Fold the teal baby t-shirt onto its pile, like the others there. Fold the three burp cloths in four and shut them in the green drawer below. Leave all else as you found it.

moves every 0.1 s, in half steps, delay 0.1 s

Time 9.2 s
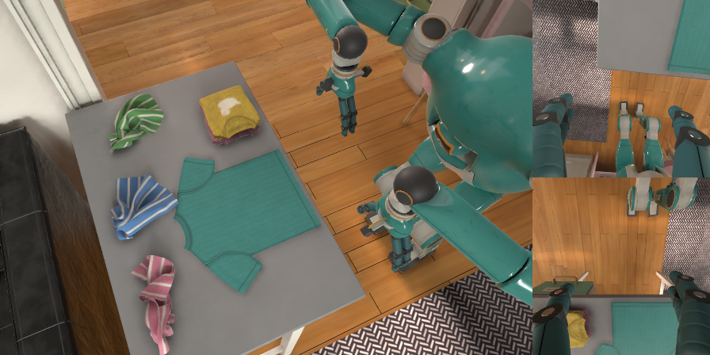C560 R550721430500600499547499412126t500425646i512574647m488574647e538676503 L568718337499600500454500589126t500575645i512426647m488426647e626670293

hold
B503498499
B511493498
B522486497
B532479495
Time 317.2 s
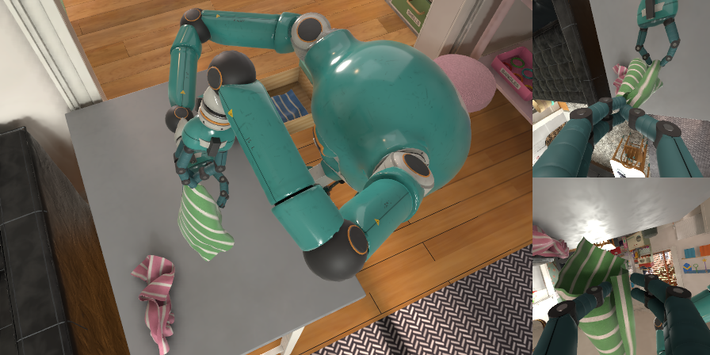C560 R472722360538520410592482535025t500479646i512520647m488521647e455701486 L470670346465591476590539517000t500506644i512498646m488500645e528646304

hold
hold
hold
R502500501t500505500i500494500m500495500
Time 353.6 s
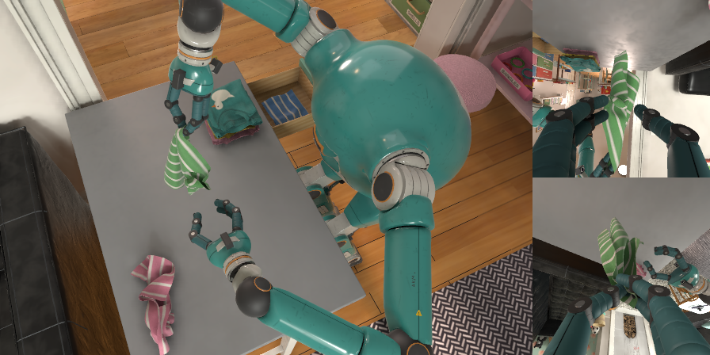C560 R462670377475591466580500441000t500501642i512501647m488505648e467643465 L473709348455531584412500453034t500526646i512475647m488475646e567706276

R502500501500534500500 L487490517
R502500499500532500500 L488492515498498499500
R501498498500530500500 L488492513498498499500
R501500498500522500500 L491494510
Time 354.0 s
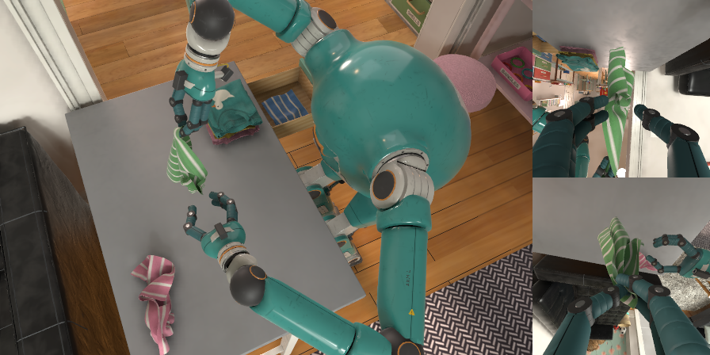C560 R462670377467591474563500422000t500502642i512501647m488505648e469640461 L470707351455534582412500452034t500526646i512475647m488475646e563705276

R502500501500512500500 L496498507
R500500500500506500500
R500500500
hold
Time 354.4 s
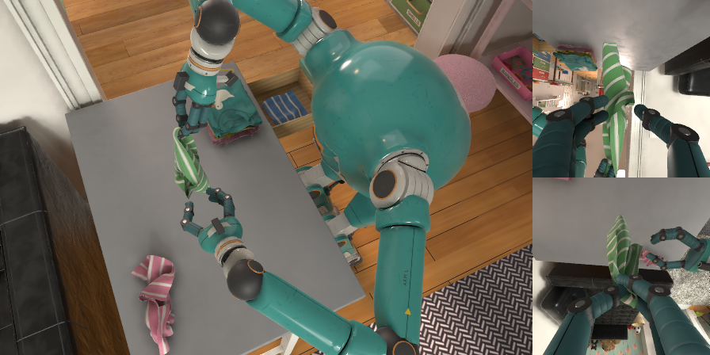C560 R462670377465591476556500417000t500502642i512501647m488505648e470639460 L469707352454534582412500452034t500526646i512475647m488475646e562705276

hold
L500498500
hold
hold
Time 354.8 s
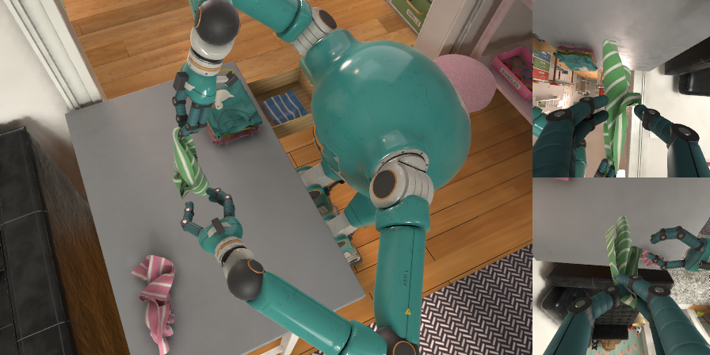C560 R462670377465591476556500417000t500502642i512501647m488505648e470639460 L469707352454534582412500452034t500526646i512475647m488475646e562705276

hold
hold
hold
hold
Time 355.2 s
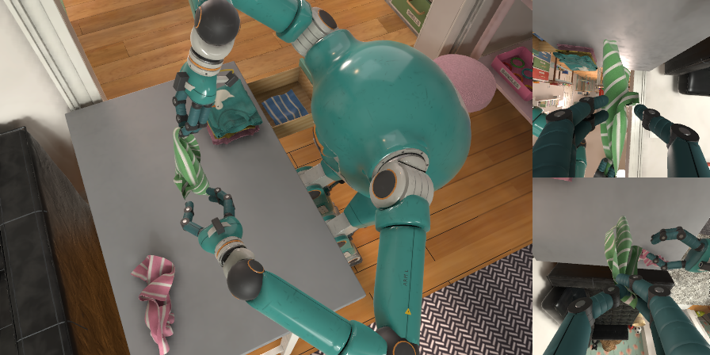C560 R462670377465591477556500417000t500502642i512501647m488505648e470639460 L469707352454534582413500452034t500526646i512475647m488475646e562705276

hold
hold
hold
hold
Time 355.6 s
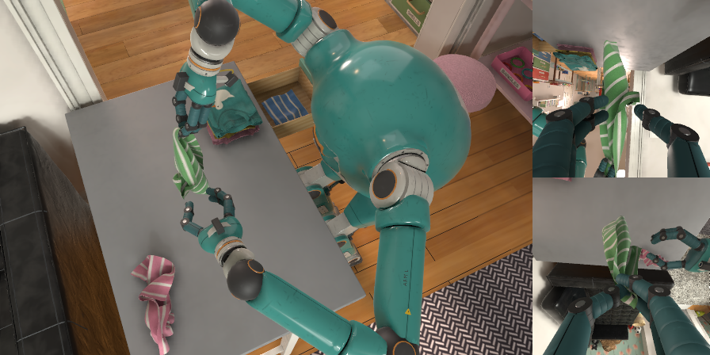C560 R462670377465591477556500417000t500502642i512501647m488506648e470639460 L469707352454534582413500452034t500526646i512475647m488475646e562705276

hold
hold
hold
hold
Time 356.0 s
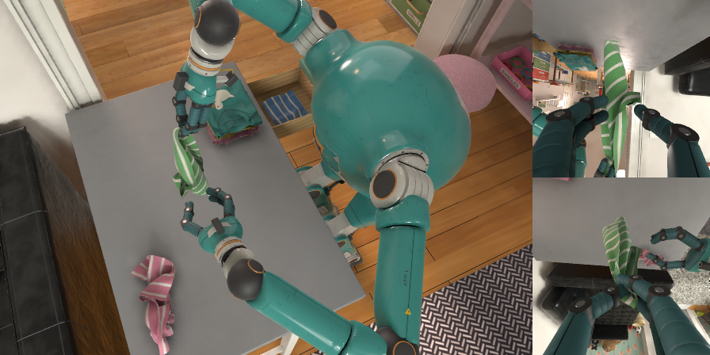C560 R462670377465591476556500417000t500502642i512501647m488505648e470639460 L469707352454534582413500452034t500526646i512475647m488475646e562705276

hold
hold
hold
hold
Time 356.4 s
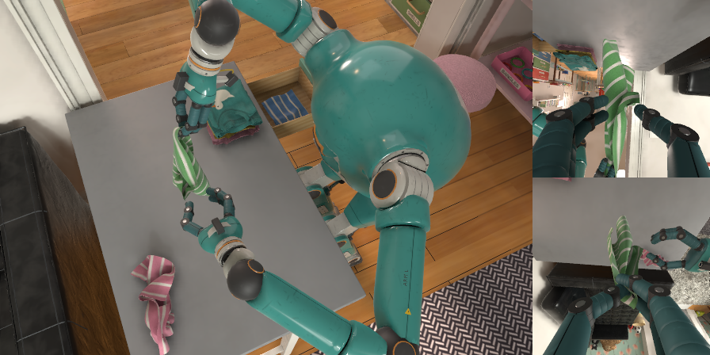C560 R462670377465591476556500417000t500502642i512501647m488505648e470639460 L469707352454534582413500452034t500526646i512475647m488475646e562705276

hold
hold
hold
hold
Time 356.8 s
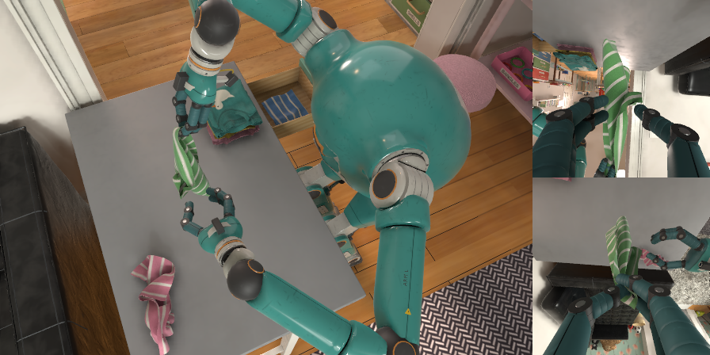C560 R462670377465591476556500417000t500502642i512501647m488505648e470639460 L469707352454534582413500452034t500526646i512475647m488475646e562705276

hold
hold
hold
hold
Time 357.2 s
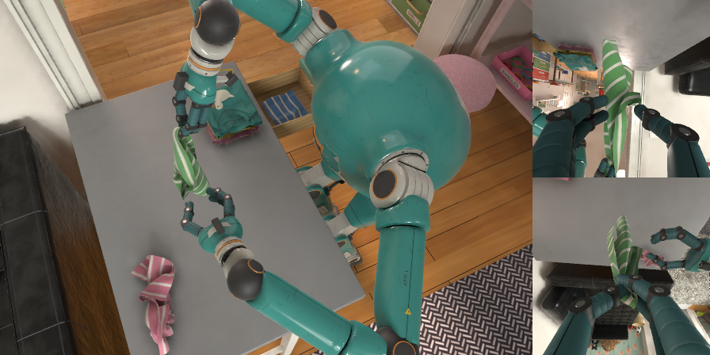C560 R462670377465591476556500417000t500502642i512501647m488505648e470639460 L469707352454534582413500452034t500526646i512475647m488475646e562705276

hold
hold
hold
hold
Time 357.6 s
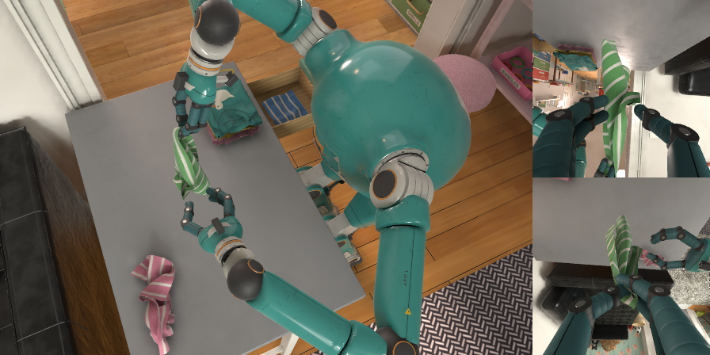C560 R462670377465591476556500417000t500502642i512501647m488505648e470639460 L469707352454534582413500452034t500526646i512475647m488475646e562705276

hold
hold
hold
hold
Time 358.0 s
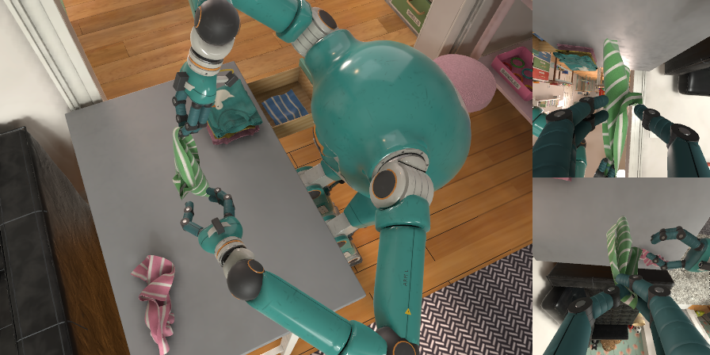C560 R462670377465591477556500417000t500502642i512501647m488505648e470639460 L469707352454534582413500452034t500526646i512475647m488475646e562705276

hold
hold
hold
hold
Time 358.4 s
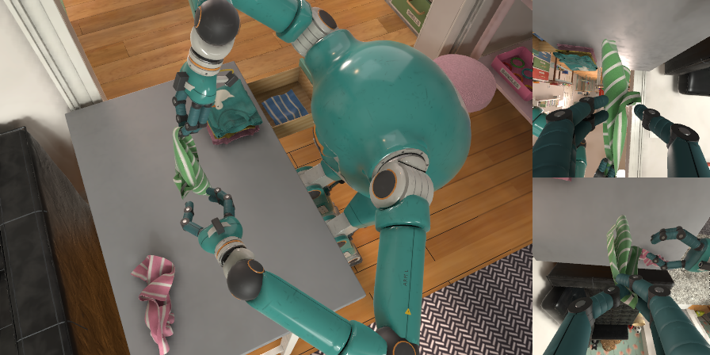C560 R462670377465591476556500417000t500502642i512501647m488505648e470639460 L469707352454534582413500452034t500526646i512475647m488475646e562705276

hold
hold
hold
hold
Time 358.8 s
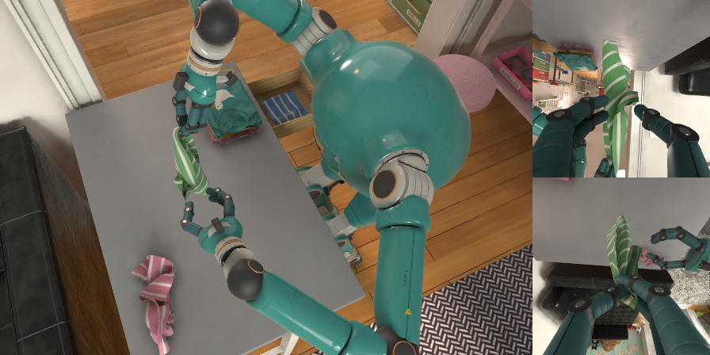C560 R462670377465591476556500417000t500502642i512501647m488505648e470639460 L469707352454534582413500452034t500526646i512475647m488475646e562705276

hold
hold
hold
hold
